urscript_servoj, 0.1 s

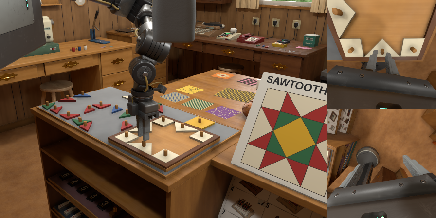R joints -17 138 23 112 -67 40 138, 426 -434 1302, 0 0 -100, 0 -100 0, 110. L joints 72 36 -109 116 -68 -26 19, 377 239 872, 0 0 -100, 52 -85 0, 23. Torso joints 865. Base. Camera 417 -657 1318, 3 93 -37, 100 -3 0
servoj([-0.3046, 2.4080, 0.3962, 1.9545, -1.1767, 0.7021, 2.4039]) # right
rq_move(0) # right
servoj([1.2536, 0.6338, -1.9090, 2.0294, -1.1924, -0.4572, 0.3316]) # left
rq_move(203) # left
set_torso([0.865])
set_base([0.000, 0.000, 0.0000])

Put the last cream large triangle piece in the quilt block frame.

servoj([-0.3042, 2.4101, 0.3993, 1.9572, -1.1764, 0.7029, 2.4088]) # right
servoj([1.2722, 0.7539, -1.9096, 2.0748, -1.1817, -0.4476, 0.2141]) # left
rq_move(182) # left
set_base([0.000, 0.000, -0.0004])
